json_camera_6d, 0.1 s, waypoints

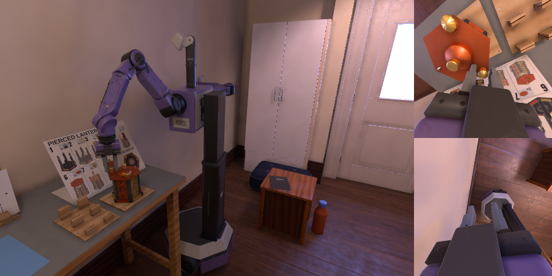R -138 -253 2027, -1 94 33, 100 3 -7, 36. L -421 131 1006, -1 94 33, -94 10 -32, 29. Base. Camera 607, 1 -94 -33
{"right": {"position": [-0.138, -0.253, 2.027], "rotation": [0.082, -0.327, 0.941, 0.997, 0.034, -0.074], "gripper": 0.036}, "left": {"position": [-0.421, 0.131, 1.006], "rotation": [0.340, 0.316, -0.886, -0.940, 0.103, -0.324], "gripper": 0.029}, "base": [0.000, 0.000, 0.000]}

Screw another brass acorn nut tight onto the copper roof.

{"right": {"position": [-0.136, -0.253, 2.027], "rotation": [0.079, -0.317, 0.945, 0.997, 0.036, -0.071], "gripper": 0.036}, "left": {"position": [-0.422, 0.132, 1.005], "rotation": [0.248, 0.325, -0.913, -0.969, 0.072, -0.238], "gripper": 0.029}, "base": [0.000, 0.000, 0.000]}
